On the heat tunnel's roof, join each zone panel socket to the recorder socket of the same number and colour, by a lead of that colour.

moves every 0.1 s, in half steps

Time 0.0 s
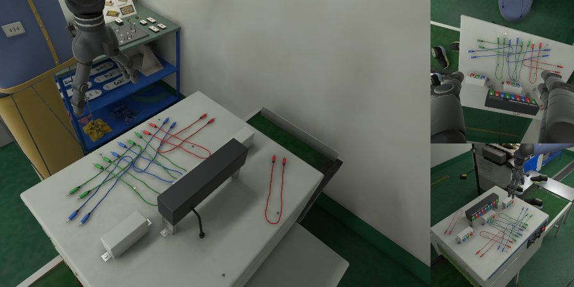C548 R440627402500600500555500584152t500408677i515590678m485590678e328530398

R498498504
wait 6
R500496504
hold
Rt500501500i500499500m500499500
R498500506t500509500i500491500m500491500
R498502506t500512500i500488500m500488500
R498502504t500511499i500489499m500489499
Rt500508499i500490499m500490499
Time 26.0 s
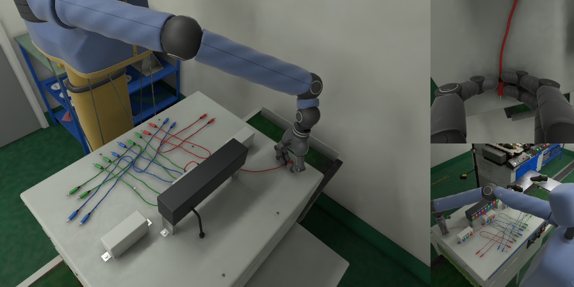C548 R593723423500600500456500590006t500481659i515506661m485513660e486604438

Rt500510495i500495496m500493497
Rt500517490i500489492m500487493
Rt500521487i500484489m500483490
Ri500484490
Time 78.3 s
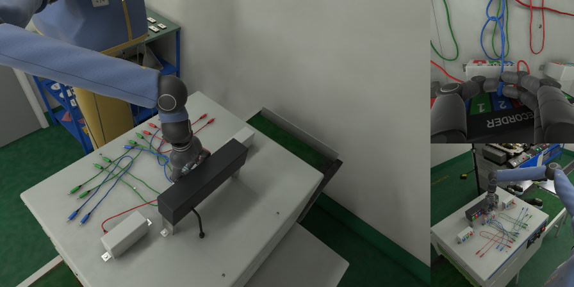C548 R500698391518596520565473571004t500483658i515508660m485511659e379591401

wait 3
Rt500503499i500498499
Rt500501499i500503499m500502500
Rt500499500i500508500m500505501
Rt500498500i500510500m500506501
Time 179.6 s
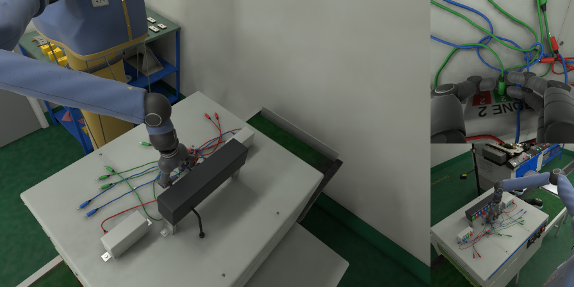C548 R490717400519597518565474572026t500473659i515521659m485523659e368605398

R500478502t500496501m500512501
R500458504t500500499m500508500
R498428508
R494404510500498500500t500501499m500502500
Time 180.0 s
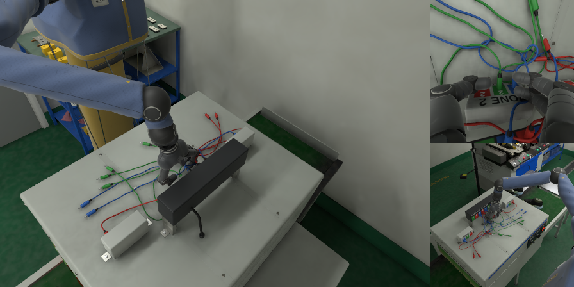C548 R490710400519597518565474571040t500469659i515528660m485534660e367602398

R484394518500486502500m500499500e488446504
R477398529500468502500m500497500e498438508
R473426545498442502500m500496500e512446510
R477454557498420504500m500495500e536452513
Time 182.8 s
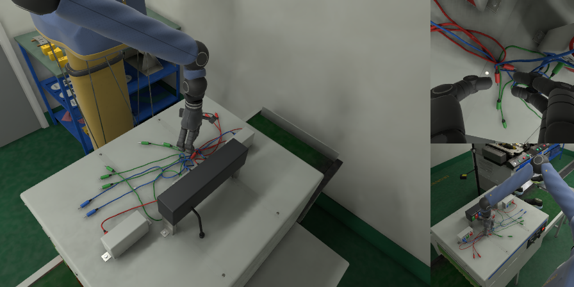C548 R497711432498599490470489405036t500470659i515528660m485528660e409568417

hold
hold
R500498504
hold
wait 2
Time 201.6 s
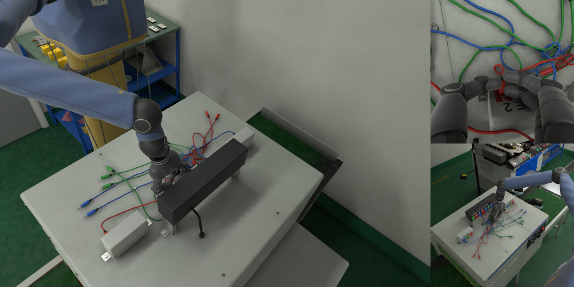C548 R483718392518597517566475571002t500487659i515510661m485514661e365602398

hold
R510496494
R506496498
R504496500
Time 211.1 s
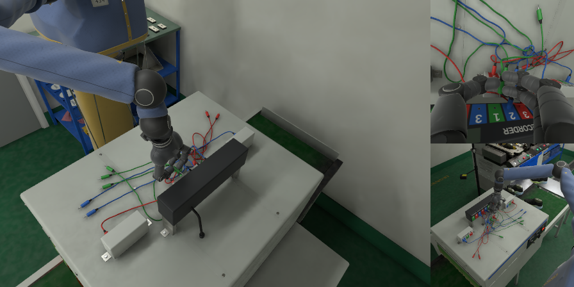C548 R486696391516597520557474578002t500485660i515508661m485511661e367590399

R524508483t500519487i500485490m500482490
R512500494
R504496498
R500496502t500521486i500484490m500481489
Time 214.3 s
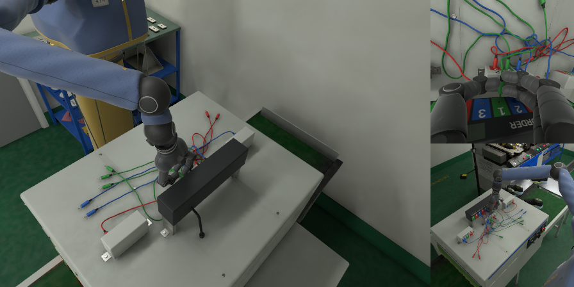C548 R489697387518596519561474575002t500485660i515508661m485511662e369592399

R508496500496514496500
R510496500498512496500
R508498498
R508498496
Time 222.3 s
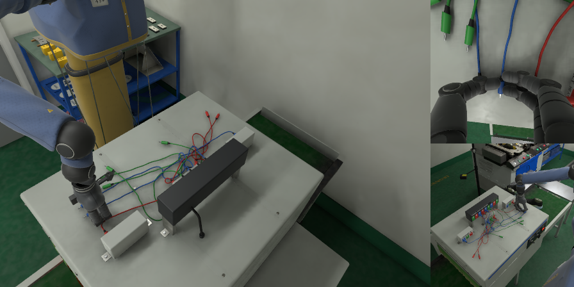C548 R422722364493599508568511428002t500485659i515508661m485511661e335595398

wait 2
Rt500518488i500486491m500483491
hold
Rt500519487i500485490m500482490
hold
Rt500520486i500484489m500482489
hold
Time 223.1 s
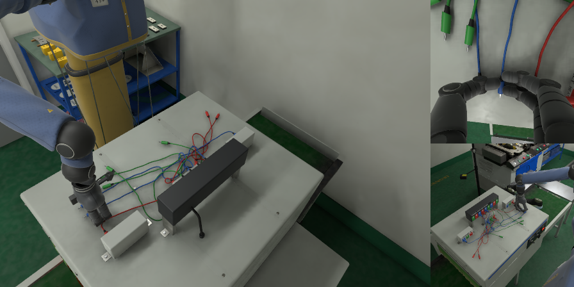C548 R422722364493599508568511428002t500485660i515508661m485511661e335595398

hold
Rt500521486m500481489
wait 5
R500480504
R504458506500496498500
R522436515498484496500
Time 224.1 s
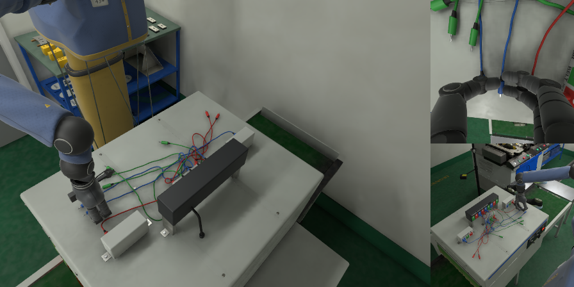C548 R423718364493599507569510428002t500486660i515508661m485511661e334594399

R545426525496468494500
R571428536492448492500e530462503
R583442542492432488500e534464503
R591450546494420484500e528470503
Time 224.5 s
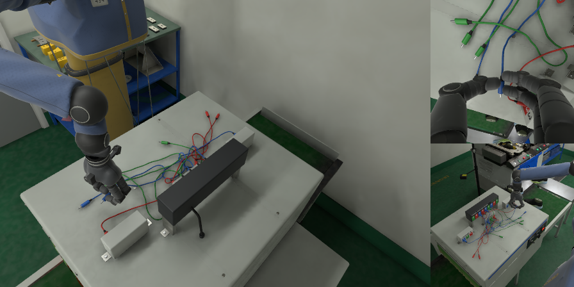C548 R436705370498600501590502456002t500486660i515508661m485511661e338586400

R591456546496414482500e520478503
R589460544497410480500e520486501
R589462544499410478500e522486501
R591462542503414478500e532486501
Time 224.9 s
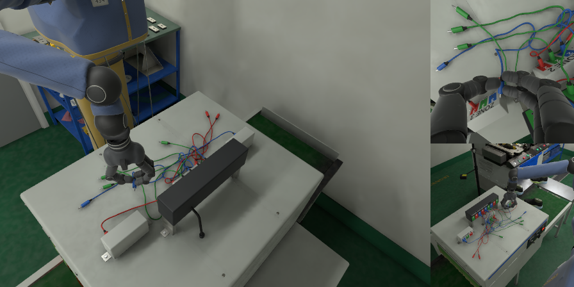C548 R457696380513599503596487526002t500486660i515508661m485511661e343581400

R597464541507416480500e552490501
R599476535510426484500e572492502
R595490524508440488500e584500502
R572512502506460492500e576514500
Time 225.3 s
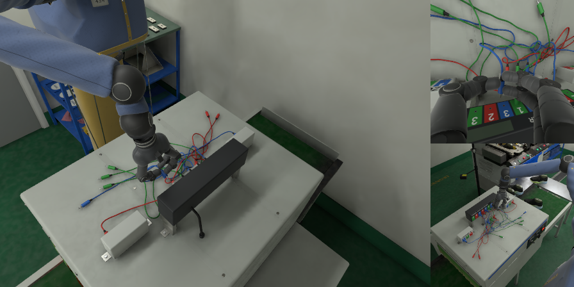C548 R475692385518597515573477565002t500486660i515508661m485511661e357578401

R546526485504480494500e558522498
R523526479502492496500
R514510486
R508500494
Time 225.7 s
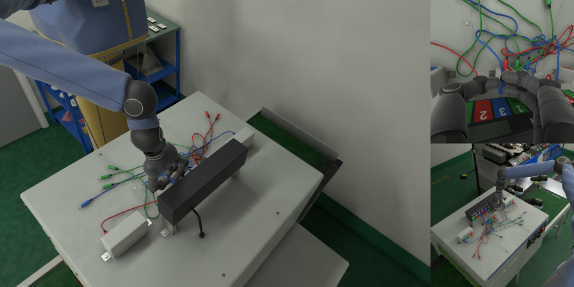C548 R483697381519596519565473571002t500486660i515508661m485511661e365580401

R504498500
hold
R502498504
hold
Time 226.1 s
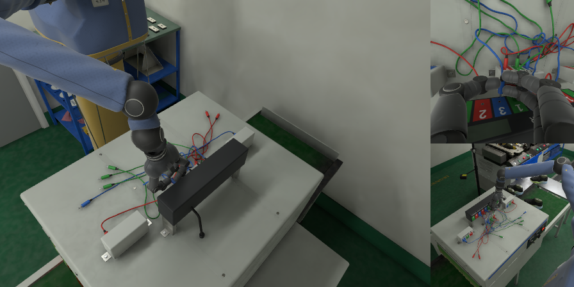C548 R483697381519596519565474571002t500486660i515508661m485511661e366581401

hold
hold
hold
hold
hold
R500496504
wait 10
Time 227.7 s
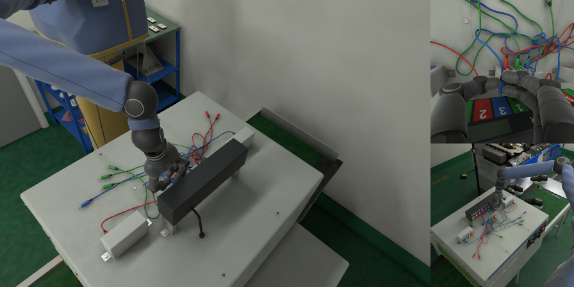C548 R483697381519596519565474571002t500486660i515508661m485511661e366581401

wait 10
R502496502498502500500
R506496498496504498500
R508496496
R508498496
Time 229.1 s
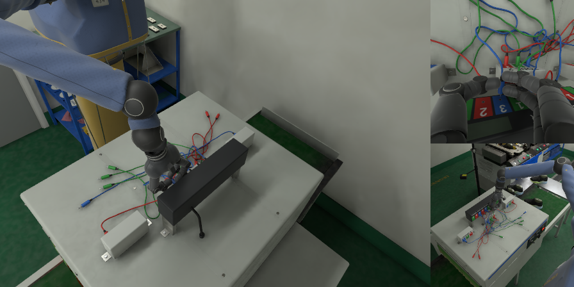C548 R484697380520597517566474570002t500486660i515508661m485511661e366581401

R508498496498500500500
R508498496
R508496496
R508496496
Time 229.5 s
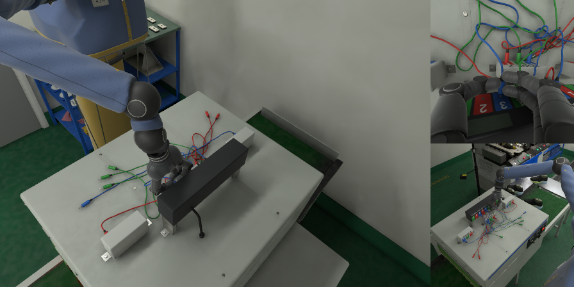C548 R486697379520597516566475570002t500486660i515508661m485511661e368581401

R508496496
R510496494
R510498494
R512496492
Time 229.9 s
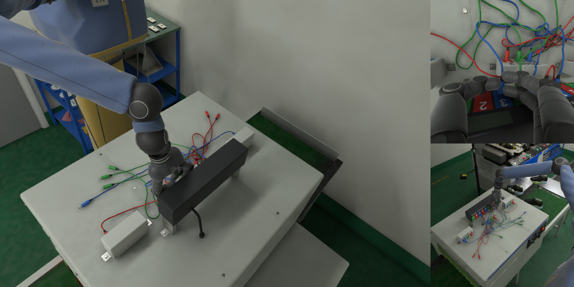C548 R487697378520597516566475570002t500486659i515508661m485512661e370581401

R514496492
R516496490
R514496492
hold
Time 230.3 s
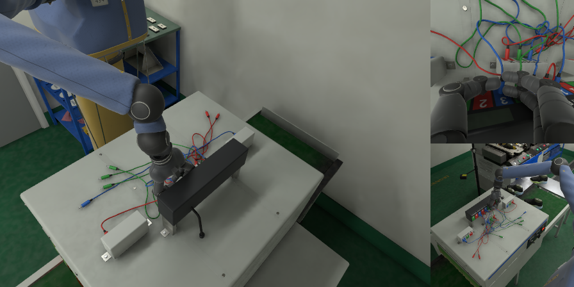C548 R488697377520597516566475571002t500486660i515508661m485512661e372582402

R512496492
R508496496
R506496498
R504496500
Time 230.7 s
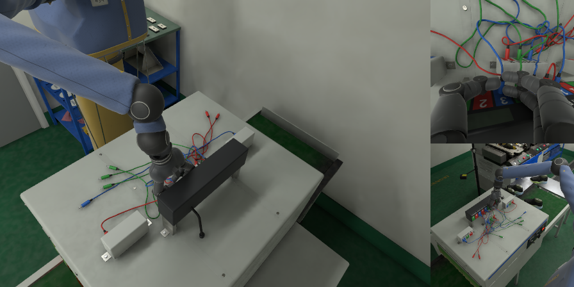C548 R488697377520597516566475571002t500486660i515508661m485512661e371582402

R504496502
R502496502
hold
hold
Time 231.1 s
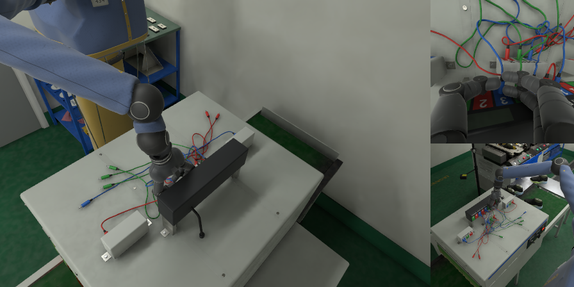C548 R488697377520597516566475571002t500486660i515508661m485512661e371582401

R502498504t500519487i500485490m500482490
R500498506t500508493i500496495m500493494
Rt500496498i500509498m500505498
Rt500491500i500513499m500510499
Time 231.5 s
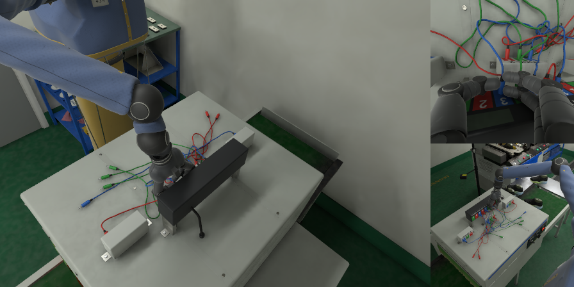C548 R488698377520597516566475571006t500484658i515512659m485513659e370582401

R500494506t500490500i500514500m500511500
R498490506t500493501i500508501m500510501
R496476508t500498500i500503501m500507500
R496462516500504500500m500502500e498482504
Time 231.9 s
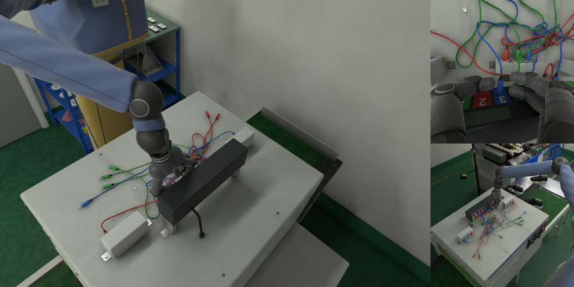C548 R488696377520597516566475571025t500476659i515522660m485524660e369581401

R505452544496518504500t500501500m500498500
R512456576494536510500i500499500
R521470597492556516500e530502503
R525490601493566522500e560504508
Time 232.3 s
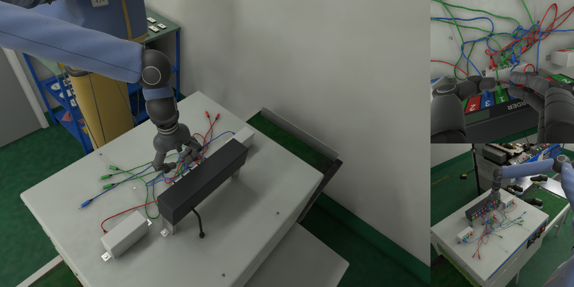C548 R489688390517598508583481553023t500477659i515522660m485522660e370576403

R529504605493570524500m500499500e586502516
R531510605495570524500e599500521
R527514597498556518500e591496524
R520516580500534510500e565486522
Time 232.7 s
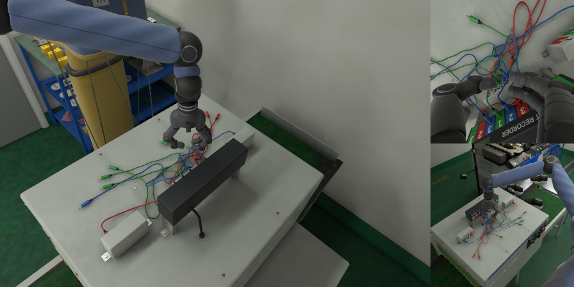C548 R495690411503600499600497509022t500477659i515521660m485522660e387575407

R509514556502516506500e540484517
R505512532e526488511
R502510516e514496506
R500506508
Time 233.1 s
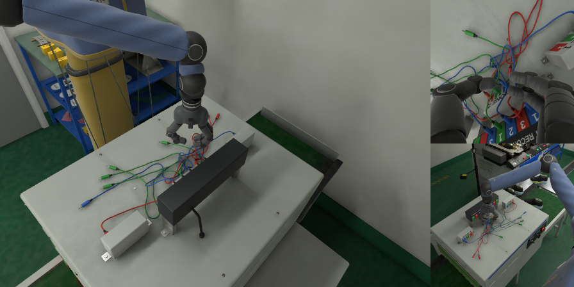C548 R496694418500600500600500502022t500477659i515521660m485521660e393572410

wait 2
R500498504
R500498504
Rt500501500i500498500m500498500
Rt500505500i500495500m500495500
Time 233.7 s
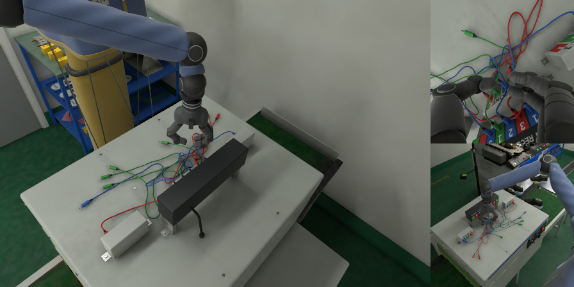C548 R497694419500600500600500502022t500477659i515521660m485521660e393572410

R500498504i500495500
Rt500504500i500495500m500495500
R500498504t500503500i500495500m500495500
Rt500503500i500495500m500495500
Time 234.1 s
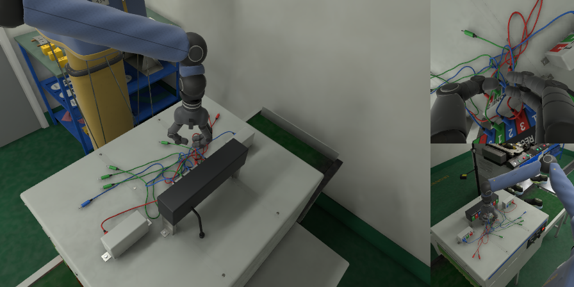C548 R497694419500600500600500502012t500482659i515516660m485516660e393572410

Rt500504500i500495500m500495500
Rt500504500i500495500m500495500
Rt500504500i500495500m500495500
Rt500504500i500496500m500496500
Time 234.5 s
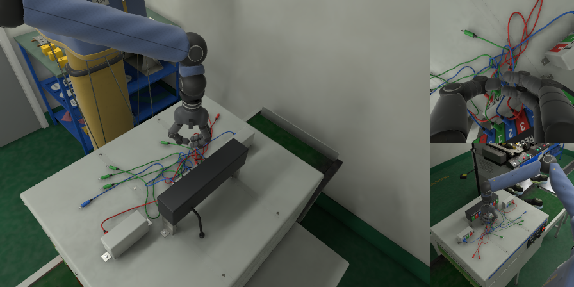C548 R497695419500600500600500502000t500487659i515509660m485509660e393572410

Rt500505500
R500506502t500501499i500499499
R500518502t500505496i500494497m500495497
R502530502502500502500t500511492i500489494m500489494
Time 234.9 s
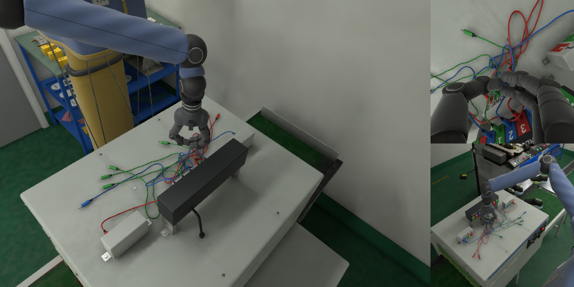C548 R497696418500600500600500502000t500491658i515506659m485506660e394573409

R502536502502502504500t500517488i500485491m500485491
R504540502504502504500t500514491i500489493m500489493
R506538502504502504500t500505498i500496498m500496498
R510536502504502504500t500512493i500489494m500489494e532526505
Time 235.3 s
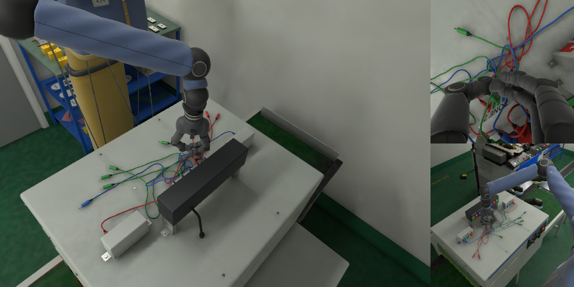C548 R498705418497600503600503501000t500494656i515503658m485503658e398579409

R514536502504502506500t500515490i500487492m500487492
R518534502504502504500i500486492
R520534503504502504500m500487492
R516526502
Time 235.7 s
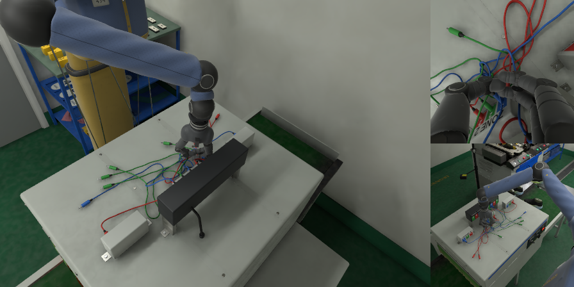C548 R501713418494600507600506499000t500495656i515502658m485502658e405584410

R514516502
R508510504
Rt500515490
hold
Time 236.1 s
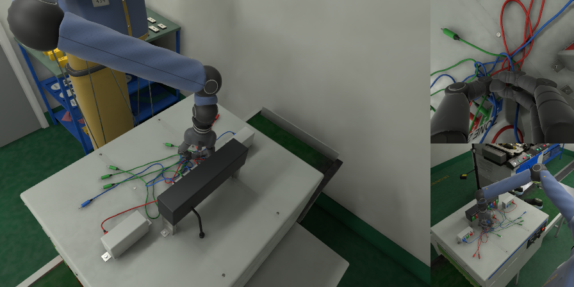C548 R503715418493600507600507499000t500495656i515502658m485502658e407586411

hold
hold
hold
hold
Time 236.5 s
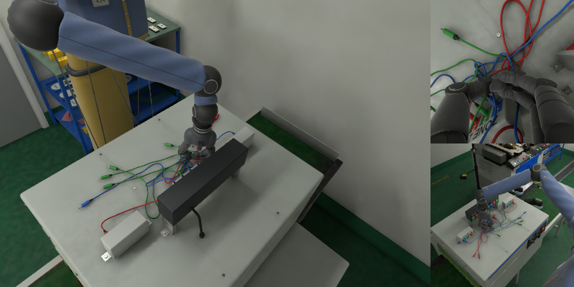C548 R503715418494600507600506499000t500495656i515502658m485502658e407586411

R500500504
hold
hold
hold
hold
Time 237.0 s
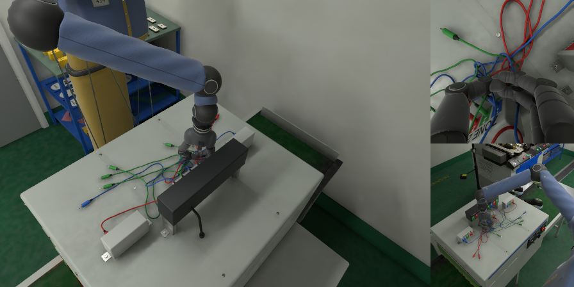C548 R503716418494600507600506499000t500495656i515502658m485502658e407586411

hold
hold
hold
hold
hold
hold
hold
hold
hold
hold
hold
hold
hold
Rm500487492
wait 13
Rt500512491i500489493m500490493
R502500504t500502497i500500498m500501498
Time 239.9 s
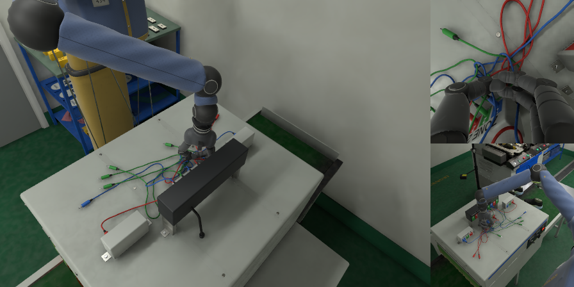C548 R503716418494600507600506499000t500495656i515502658m485502658e407586411

Rt500489502i500513501m500513501
Rt500485504i500515501m500515502
Rt500484504i500515502m500518503
Rm500515503
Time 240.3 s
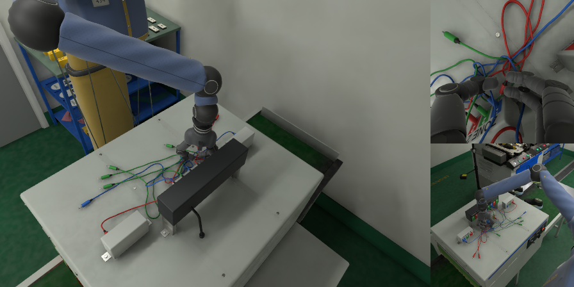C548 R503716418494600507600506499011t500481659i515515659m485514659e407586411

Rt500495500m500512502
Rm500509502
hold
hold
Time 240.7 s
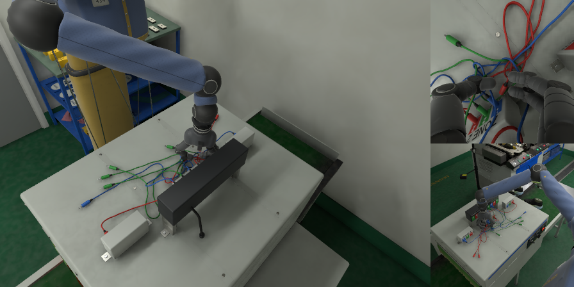C548 R503716418494600507600506499022t500477659i515519660m485523660e407586411

Rm500503502
Rt500502500i500499500m500500501
R502502500500504500500t500503500m500496501
R504502494500510496500t500502499m500500499
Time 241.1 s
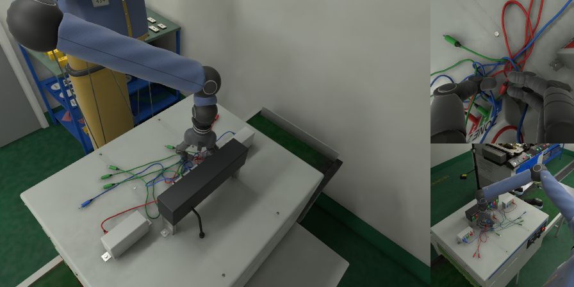C548 R503716417495600507600506498019t500478659i515519660m485521660e407587411

R504504492502512496500t500501500m500500501
R502504494502512496500t500501499i500498499m500499500
R502506496502510496500t500505498i500495498m500496499
R502508496502510496500t500499500i500500501m500501501
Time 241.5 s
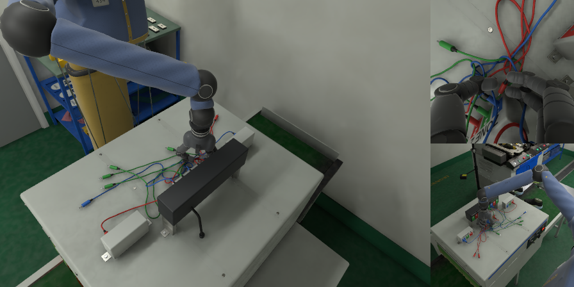C548 R504717415499600508599502489014t500481658i515517659m485517658e403589409

R504508496500510496500t500499501i500502501m500502502
R504510496500508496500t500498502m500504503
R502512498502506498500m500504503e500512498
R500514498502506498500m500505503
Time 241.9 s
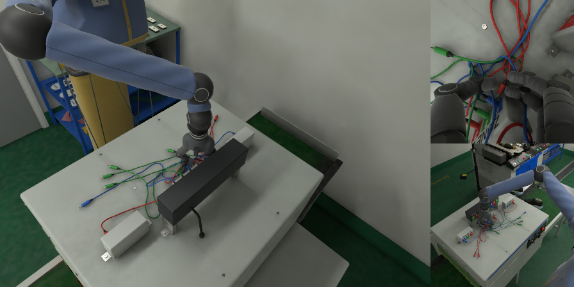C548 R505718414503600508598498483015t500480659i515519660m485516659e401591407

R502514500
R500498502500500500500
R500496502502500502500m500506504
Rm500506503
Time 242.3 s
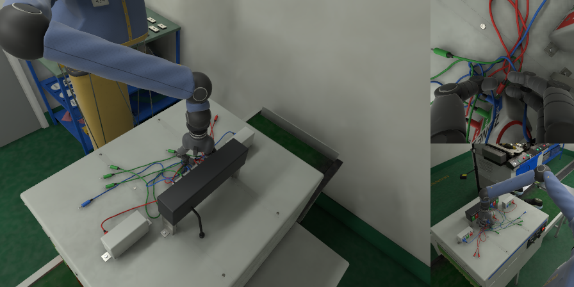C548 R505718414504600507598497482016t500480659i515519660m485518661e400591407

hold
hold
hold
hold
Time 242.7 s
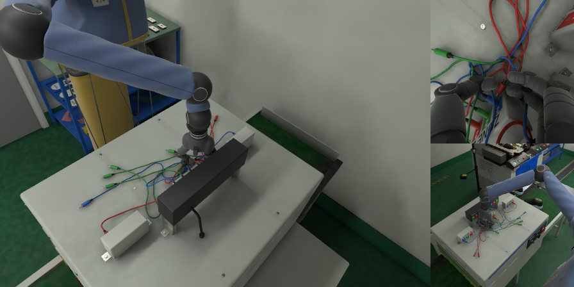C548 R505718414504600507598497482017t500480659i515519660m485519661e400591407

R500500502500494500500m500503501
R500498502498488496500
R498500500496484492500
R498504500494484492500m500502501
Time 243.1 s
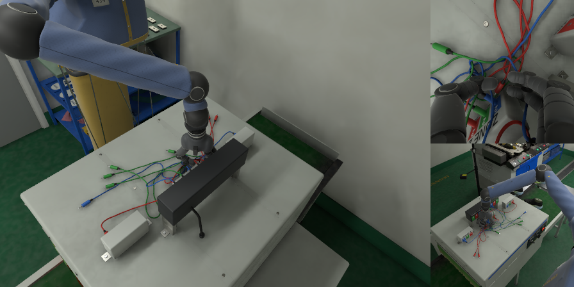C548 R505718413508600505599493490017t500480659i515519660m485520661e397590406

R498506500494486494500
R500506498496488494500
R500508496498492496500m500501500
R500510496t500499500
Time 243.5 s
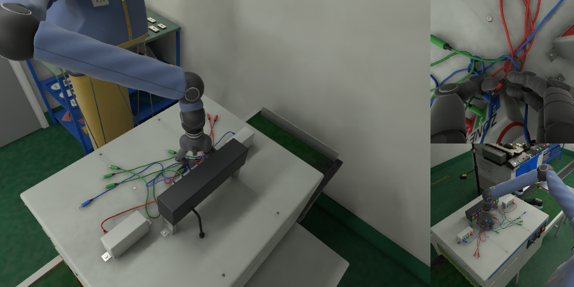C548 R505719413511599502599489497016t500480659i515519660m485519660e395590405

R500508498m500501500
hold
R500506500
hold
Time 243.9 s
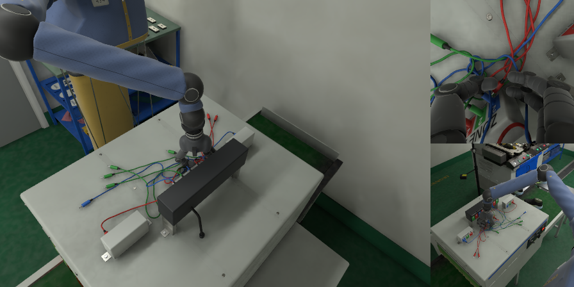C548 R505719412512599502599488497016t500480658i515519660m485518660e394591405

hold
R498492500500500504500t500501501i500498500m500500502
R498478502500500508500t500501499i500498499m500500501
R496462504502498510500t500505498i500496498m500497499e524474513
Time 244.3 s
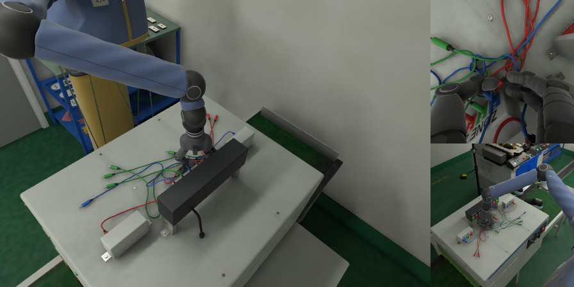C548 R505717412509600502600491497014t500481658i515517660m485518661e395589406

R492450506502498512500t500501499i500499499m500498499
R484438508500500514500t500504499i500497499m500496498
R478436517500500514500t500499501i500501501m500500501
R475436525500496510500
